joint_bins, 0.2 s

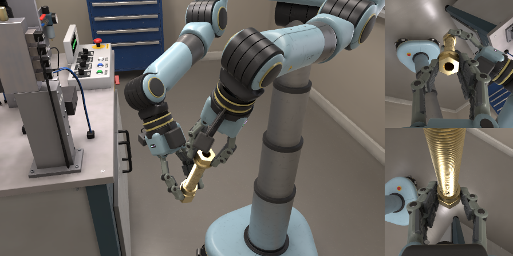R joints 36 -10 45 23 -73 -78, 570 -20 965, 9 52 -85, 98 -20 -1, 36. L joints 48 -12 48 14 -99 -163, 582 33 1090, -10 -37 -92, 11 -93 36, 32. Torso joints 692. Camera 1023 301 1471, -70 -48 -53, -56 83 0

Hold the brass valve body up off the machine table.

128 128 128 128 128 128 0 128 128 129 128 127 128 0 128
